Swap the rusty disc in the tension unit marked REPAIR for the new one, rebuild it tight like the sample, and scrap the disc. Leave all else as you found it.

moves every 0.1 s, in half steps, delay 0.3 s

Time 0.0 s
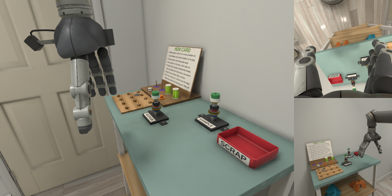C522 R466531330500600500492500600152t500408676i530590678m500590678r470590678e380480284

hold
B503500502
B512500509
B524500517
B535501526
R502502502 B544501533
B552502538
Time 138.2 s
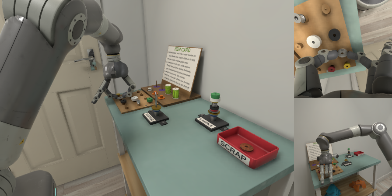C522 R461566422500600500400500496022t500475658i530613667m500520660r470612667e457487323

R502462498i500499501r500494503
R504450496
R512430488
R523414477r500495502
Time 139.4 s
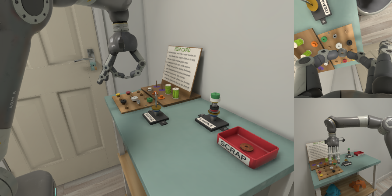C522 R478537404500600501400500496022t500475658i530608670m500520660r470596675e449478310

R569508427
R559514436e505502472
R536526460
R515536483
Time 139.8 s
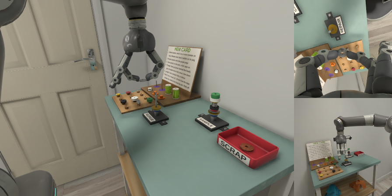C522 R494537387500600501400500496022t500475658i530608670m500520660r470596676e446476301

R502526498
hold
hold
hold
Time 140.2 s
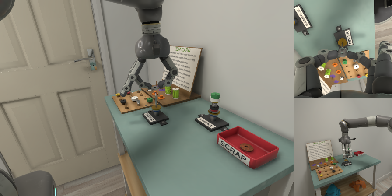C522 R503543378500600500400500496022t500475658i530608670m500520660r470596676e447477296

R500506500
R500510498
R500514500
R500516500
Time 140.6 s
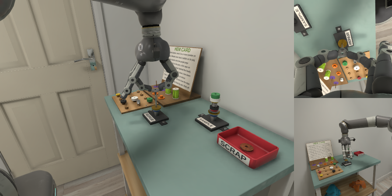C522 R503544378500600500400500496022t500475658i530608670m500520660r470596676e447477296

R500528500
R500540500
R500548500
R500550498
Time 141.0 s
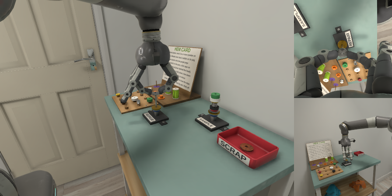C522 R503547378500600500400500496022t500475658i530608670m500520660r470596676e447477296

R500538498
R500522500
hold
hold
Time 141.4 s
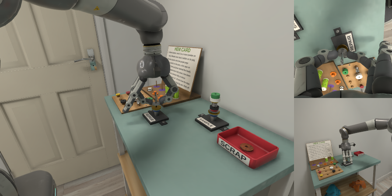C522 R503559377500600500400500496022t500475658i530608670m500520660r470596676e450478295

hold
Rt500507496m500488494r500499501
Rt500503499m500496498r500499500
Rt500499500m500501500r500500499
Rt500498500m500502500r500501500
Rt500497500m500503500r500501500
Rt500498500i500505497m500504500r500508496
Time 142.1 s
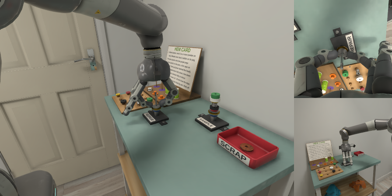C522 R503559378500600500400500496022t500475658i530608670m500520660r470595676e450478295

Rt500499500i500509494r500517490
Rt500501500r500520488
R500498500i500506495r500518488
R500480500i500509493r500511492
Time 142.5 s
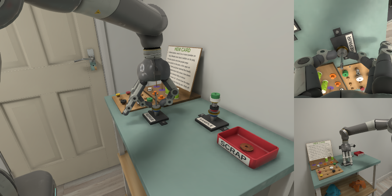C522 R503559378500600500400500496028t500473658i530612668m500524660r470603672e450478295

R500456500i500508493r500507494
R500432502i500506495r500504496
R496422508500502500500i500503497r500503497
R481444535500506500500
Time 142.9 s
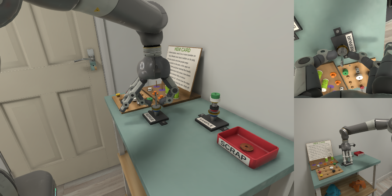C522 R503555378500600500400500496027t500473658i530621660m500524660r470621660e448477295

R465476563498510500500e521510533
R455496584498514500500e530516545
R450498592500516500500e526518555
R446498596500516500500e523520561
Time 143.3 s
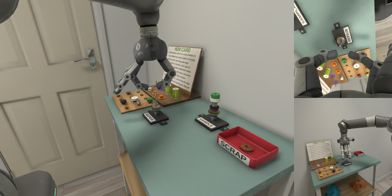C522 R499543385500600500400500500027t500474658i530624657m500524660r470624657e449478300

R446500596500514500500e521522567
R448502596502514500500e517524569
R448502596502514500500e511526574
R448502596502514500500e505530580
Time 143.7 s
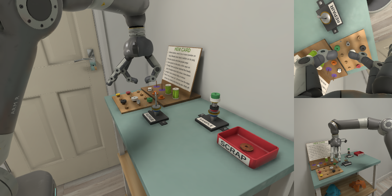C522 R487543406500600499401500513027t500474658i530624657m500524660r470624657e454482314

R450508594502516500500e501534580
R451530586502514500500e501536574
R459554576502512498500e503536562
R472578553502508498500
